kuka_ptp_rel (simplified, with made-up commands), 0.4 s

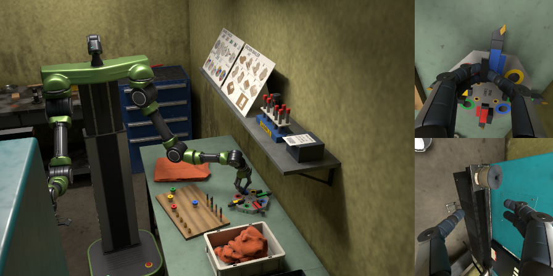R joints 11 42 73 0 -113 -5, 777 -342 250, 67 -7 -74, 73 -7 67, 70, tips 0 -44 146, 12 43 147, -12 43 147. L joints 50 23 76 -28 -75 -134, 406 679 63, -4 -5 -100, -9 99 -5, 8, tips 0 13 146, 12 -12 146, -12 -12 147. Torso joints 680. Base. Camera 2133 -184 1386, -83 31 -46, 36 93 -1

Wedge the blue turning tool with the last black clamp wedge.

R: PTP_REL {A1 -0.04, A2 0.06, A3 -0.11, A4 -0.02, A5 0.04, A6 0.03}
R: GRIP(70.3)
L: PTP_REL {A1 0.65, A2 -1.15, A3 0.74, A4 1.00, A5 1.57, A6 0.24}
L: GRIP(0.0)
L: SET_index({index_x 0.0, index_y -1.1, index_z 0.6})
L: SET_middle({middle_x 0.0, middle_y 0.5, middle_z -1.3})
